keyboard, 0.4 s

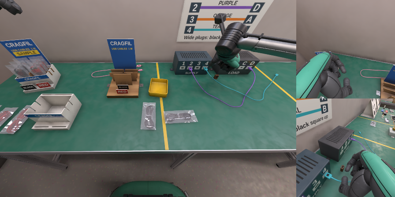R 323 282 450, -7 87 49, 99 -1 15, 4, tips 18 33 106, 18 61 108, 6 43 74, -10 40 66, -21 39 60. L -336 68 354, 34 90 26, 63 -1 -78, 5, tips 17 -32 107, 18 -61 108, 6 -44 74, -10 -40 66, -22 -39 59. Base. Head 0 35. Camera 389, 0 76 65, 100 0 0

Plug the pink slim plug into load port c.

R> d1 r18 s16 k1 q11
